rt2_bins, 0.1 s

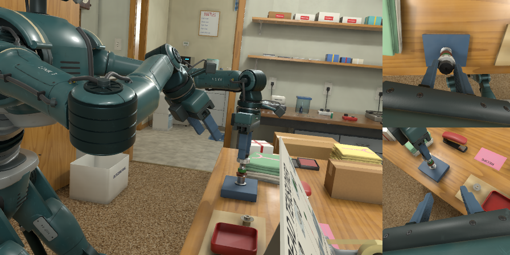R 453 -42 209, 53 40 -75, 59 -80 0, 56. L 572 124 121, 0 0 -100, -40 -92 0, 33. Base. Camera 409 -873 380, 1 98 -19, 100 1 9

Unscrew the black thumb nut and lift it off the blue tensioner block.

0 128 128 128 128 128 128 125 128 128 128 128 128 127 228 128 128 128
